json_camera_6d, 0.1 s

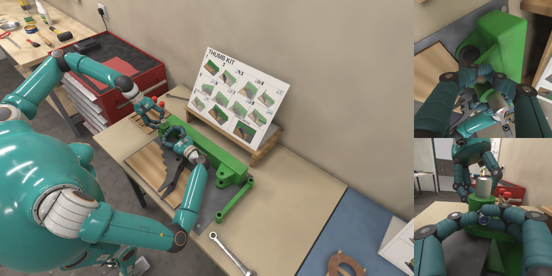R -176 -34 1055, -67 -58 46, 74 -59 32, 7, tips 0 -15 129, 12 5 129, -12 13 130. L -220 -68 1083, 50 64 58, 82 -56 -8, 0, tips 0 10 144, 12 5 141, -12 -15 146. Base. Camera 900, 0 -66 -75
{"right": {"position": [-0.176, -0.034, 1.055], "rotation": [-0.085, -0.557, -0.826, 0.740, -0.591, 0.322], "gripper": 0.007, "thumb": [0.000, -0.015, 0.129], "index": [0.012, 0.005, 0.129], "middle": [-0.012, 0.013, 0.130]}, "left": {"position": [-0.220, -0.068, 1.083], "rotation": [-0.276, -0.519, 0.809, 0.823, -0.563, -0.081], "gripper": 0.000, "thumb": [0.000, 0.010, 0.144], "index": [0.012, 0.005, 0.141], "middle": [-0.012, -0.015, 0.146]}, "base": [0.000, 0.000, 0.000]}

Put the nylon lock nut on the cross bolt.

{"right": {"position": [-0.176, -0.034, 1.057], "rotation": [-0.042, -0.594, -0.803, 0.745, -0.554, 0.372], "gripper": 0.000, "thumb": [0.000, -0.010, 0.127], "index": [0.012, 0.005, 0.129], "middle": [-0.012, 0.005, 0.125]}, "left": {"position": [-0.219, -0.068, 1.082], "rotation": [-0.260, -0.595, 0.760, 0.768, -0.605, -0.211], "gripper": 0.000, "thumb": [0.000, -0.010, 0.133], "index": [0.012, 0.013, 0.136], "middle": [-0.012, 0.010, 0.134]}, "base": [0.000, 0.000, 0.000]}
